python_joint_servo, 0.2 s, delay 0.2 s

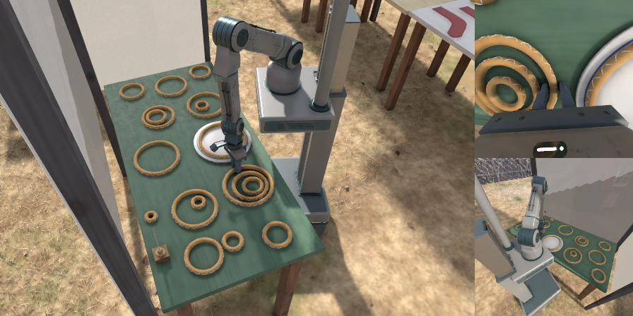R joints -45 51 7 129 -13 -2 35, 271 303 14, -5 11 -99, 45 -88 -12, 23. Torso joints 583. Base. Camera 293 1309 1207, -2 -66 -75, -100 3 0
arm.servo_j([-0.780, 0.885, 0.127, 2.254, -0.234, -0.041, 0.617])
arm.gripper.move(0.023)
torso.move(0.583)
base.move(0.000, 0.000, 0.000)

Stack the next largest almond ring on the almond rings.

arm.servo_j([-0.775, 0.887, 0.131, 2.251, -0.236, -0.037, 0.616])
arm.gripper.move(0.015)
